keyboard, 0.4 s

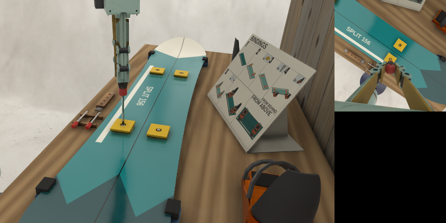R -106 296 807, 3 100 3, 29 2 -96, 31. Base. Camera 483, 3 46 89, 100 -7 0

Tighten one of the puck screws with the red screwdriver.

> w2 e33 x8
